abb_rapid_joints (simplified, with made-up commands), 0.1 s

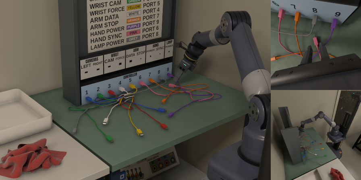R joints 25 59 53 26 54 -67, 690 -203 51, 39 21 -89, 49 -87 1, 24. Torso joints 437. Base. Camera -600 1119 795, 71 -58 -40, -63 -78 2
MoveAbsJ [24.8,58.9,53.2,26.3,54.1,-66.9], v10, fine, tool0;
g_MoveTo 23.8;
Set_torso [436.5];
Set_base [0.0,0.0,0.0];

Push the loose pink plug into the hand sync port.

MoveAbsJ [24.5,59.8,52.6,26.2,53.7,-66.7], v40, fine, tool0;
